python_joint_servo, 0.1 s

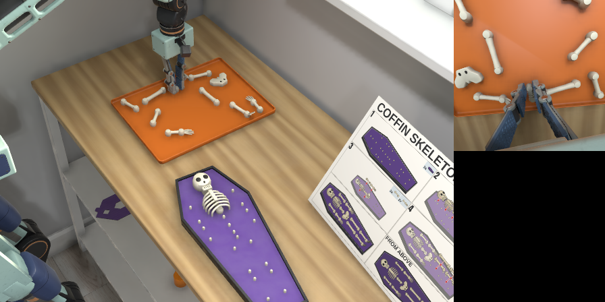R joints 4 61 22 79 -27 45 -71, 609 94 829, 0 1 -100, -99 -13 -1, 16. Torso joints 411. Base. Camera -65 -1081 1930, 41 57 -71, 81 -58 1
arm.servo_j([0.077, 1.057, 0.376, 1.387, -0.465, 0.779, -1.244])
arm.gripper.move(0.016)
torso.move(0.411)
base.move(0.000, 0.000, 0.000)

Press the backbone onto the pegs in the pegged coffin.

arm.servo_j([0.079, 1.062, 0.378, 1.373, -0.464, 0.788, -1.249])
arm.gripper.move(0.011)
